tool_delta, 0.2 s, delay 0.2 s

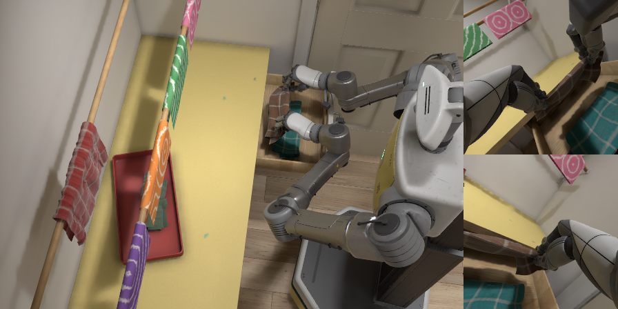R 202 1649 1164, -44 87 23, -76 -50 41, 0, tips 17 39 136, 27 53 135, 6 57 137, -11 51 131. L 178 1647 992, -43 87 26, 74 50 -45, 0, tips 17 -42 136, 27 -54 136, 7 -56 137, -12 -51 131. Base. Camera 2441, 0 88 47, 100 0 0

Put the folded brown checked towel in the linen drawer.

R502493521507500500501t504534485i493483492m499489494r500500500 L497507521494501500501t504465485i494517493m499511494r500500500 B500500500
